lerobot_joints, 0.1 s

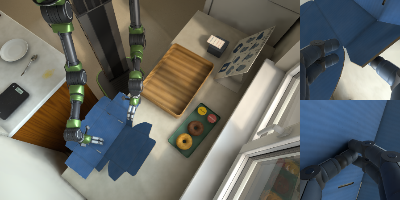R joints 32 27 63 4 -90 -84, 608 -434 812, 43 54 -72, 44 57 69, 0, tips 0 2 141, 12 6 147, -12 6 147. L joints -34 21 80 4 -83 -15, 603 -182 882, 56 -64 -53, -34 40 -85, 30, tips 0 24 145, 12 -23 146, -12 -23 146. Torso joints 630. Base. Camera 999 -258 2120, -32 18 -93, 56 83 -3
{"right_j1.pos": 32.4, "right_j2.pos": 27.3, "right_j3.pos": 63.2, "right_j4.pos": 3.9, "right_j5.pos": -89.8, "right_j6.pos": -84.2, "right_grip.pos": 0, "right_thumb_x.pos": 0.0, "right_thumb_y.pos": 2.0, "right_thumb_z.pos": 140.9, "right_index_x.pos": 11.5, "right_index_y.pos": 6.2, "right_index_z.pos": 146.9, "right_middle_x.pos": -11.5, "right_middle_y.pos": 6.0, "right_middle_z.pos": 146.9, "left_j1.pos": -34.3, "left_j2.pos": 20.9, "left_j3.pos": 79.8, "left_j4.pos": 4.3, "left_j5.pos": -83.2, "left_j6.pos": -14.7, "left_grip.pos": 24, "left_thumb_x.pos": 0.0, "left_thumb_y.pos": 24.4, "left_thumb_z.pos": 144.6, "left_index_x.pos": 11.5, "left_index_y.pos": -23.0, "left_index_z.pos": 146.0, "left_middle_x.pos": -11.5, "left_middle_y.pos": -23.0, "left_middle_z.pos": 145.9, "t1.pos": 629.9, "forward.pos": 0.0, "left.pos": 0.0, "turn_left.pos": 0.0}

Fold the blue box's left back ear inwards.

{"right_j1.pos": 32.5, "right_j2.pos": 27.5, "right_j3.pos": 61.3, "right_j4.pos": 4.9, "right_j5.pos": -88.3, "right_j6.pos": -84.5, "right_grip.pos": 0, "right_thumb_x.pos": 0.0, "right_thumb_y.pos": -1.8, "right_thumb_z.pos": 142.9, "right_index_x.pos": 11.5, "right_index_y.pos": 0.7, "right_index_z.pos": 144.6, "right_middle_x.pos": -11.5, "right_middle_y.pos": -0.2, "right_middle_z.pos": 144.7, "left_j1.pos": -37.5, "left_j2.pos": 25.6, "left_j3.pos": 75.9, "left_j4.pos": 3.5, "left_j5.pos": -83.8, "left_j6.pos": -11.7, "left_grip.pos": 17, "left_thumb_x.pos": 0.0, "left_thumb_y.pos": 25.4, "left_thumb_z.pos": 145.6, "left_index_x.pos": 11.5, "left_index_y.pos": -25.0, "left_index_z.pos": 147.0, "left_middle_x.pos": -11.5, "left_middle_y.pos": -25.0, "left_middle_z.pos": 147.0, "t1.pos": 629.3, "forward.pos": -0.2, "left.pos": 0.0, "turn_left.pos": 0.0}
